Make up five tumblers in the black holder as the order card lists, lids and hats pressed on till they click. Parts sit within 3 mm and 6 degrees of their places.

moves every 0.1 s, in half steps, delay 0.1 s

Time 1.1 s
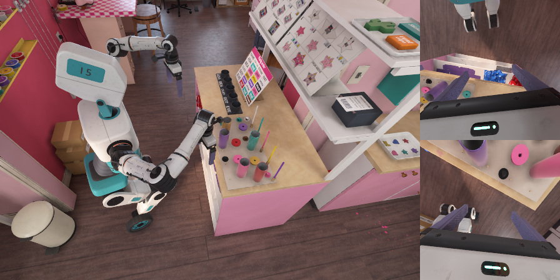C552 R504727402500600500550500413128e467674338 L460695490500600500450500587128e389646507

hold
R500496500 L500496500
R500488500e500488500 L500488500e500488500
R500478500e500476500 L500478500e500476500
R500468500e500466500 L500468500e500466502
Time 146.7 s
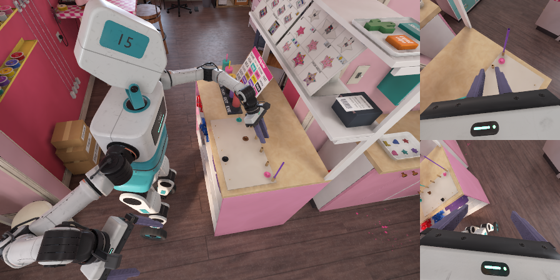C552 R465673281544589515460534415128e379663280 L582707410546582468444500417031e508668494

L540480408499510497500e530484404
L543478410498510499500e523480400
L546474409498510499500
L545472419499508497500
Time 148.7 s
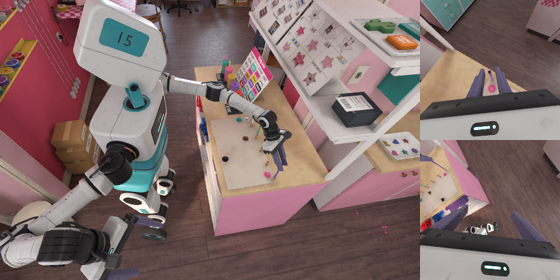C552 R465673281544589515460534415128e379662280 L598714377543582462434500425031e515667454

hold
hold
hold
hold
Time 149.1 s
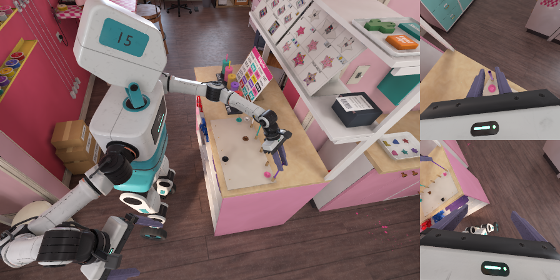C552 R465673281544589515460534415128e379662280 L598713377543582462434500425020e515667454

hold
hold
hold
hold
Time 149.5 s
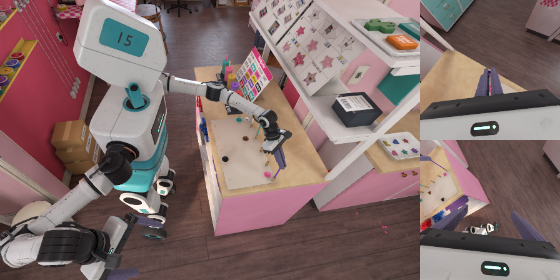C552 R465673281544589515460534415128e379662280 L598713377543582462434500425007e515667454

L500488500
L500474500
L500456500
L499448502500498500500
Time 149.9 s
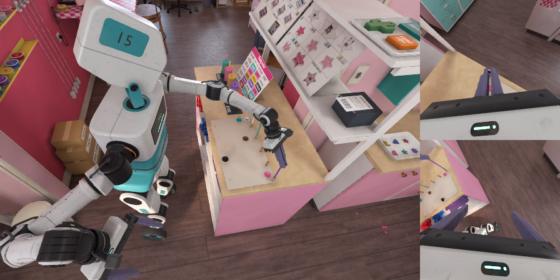C552 R465673281544589515460534415128e379662280 L598709377543582462434500425007e515665453

L495456516500496500500
L492470534502494501500
L484474563500490500500
L477474586500486500500
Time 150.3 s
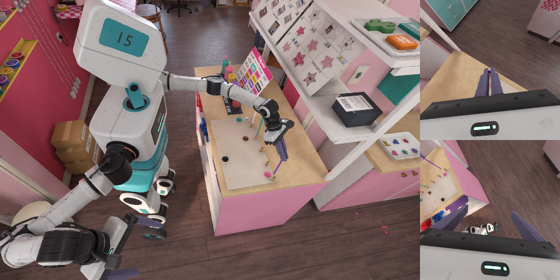C552 R465673281544589515460534415128e379662280 L597700382545582464437500423007e515661457

L472476600499484502500
L470476603501482503500
L470478603501480503500
L470480603501480503500
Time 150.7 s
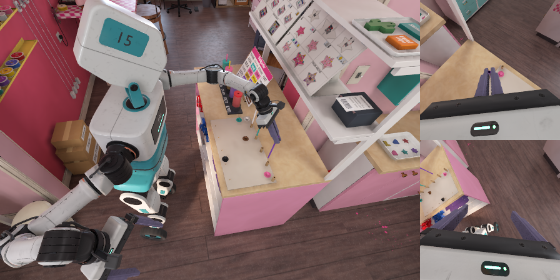C552 R465673281544589515460534415128e379662280 L591694404549581470447500415007e513661479

L470482603501480503500
L470482603501478503500
L469480605500476500500
L469480605500476500500
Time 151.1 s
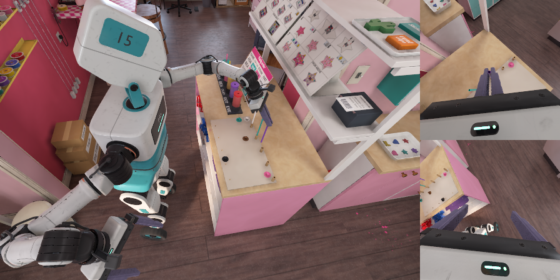C552 R465673281544589515460534415128e379662280 L584690427553582478462500407007e506660497

L472480604501476503500
L474478605501478503500
L475478606502478501500
L475478606502478501500
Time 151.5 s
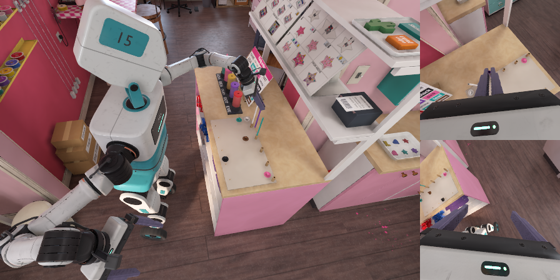C552 R465673281544589515460534415128e379662280 L577685450557582488479500402007e497659511

L478478605499480502500
L479478604499482502500
L481478605502482501500
L480478606502482501500
